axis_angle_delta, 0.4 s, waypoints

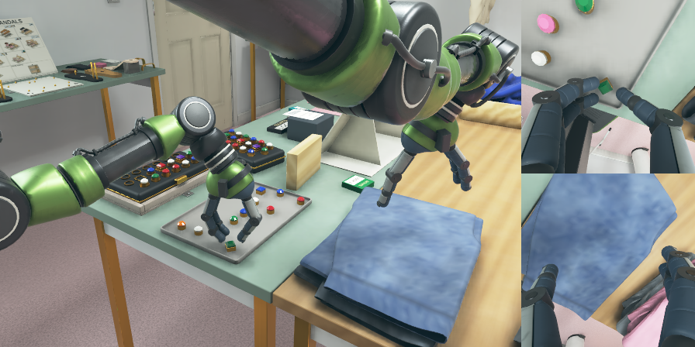R 722 -22 161, 19 6 -98, 91 -39 15, 126, tips 0 -75 146, 12 74 147, -12 74 147. L 473 213 40, 1 0 -100, 61 -79 0, 21, tips 0 19 144, 12 -19 146, -12 -19 146. Camera 108 -409 503, 52 74 -42, 82 -57 -1

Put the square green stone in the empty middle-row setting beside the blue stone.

right position: 0.0 0.0 0.0
left position: -0.1 -0.3 0.3; rotation: -0.01 0.01 -1.00 7.7; gripper: 2.1; thumb: 0.0 0.2 0.1; index: 0.0 0.0 0.1; middle: 0.0 0.0 0.1
